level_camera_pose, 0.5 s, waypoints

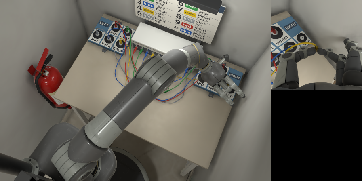R 390 1322 526, 65 72 -24, 25 -50 -83, 4, tips 0 -15 159, 30 95 176, 0 12 160, -30 95 176. Base. Camera 1470, -3 93 36, 100 3 0
R597831382565572476525450417004t500500500i500500500m500500500r500500500 B500500500

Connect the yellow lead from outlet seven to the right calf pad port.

R608841390569571485486493401000t500517489m500475484r500499499
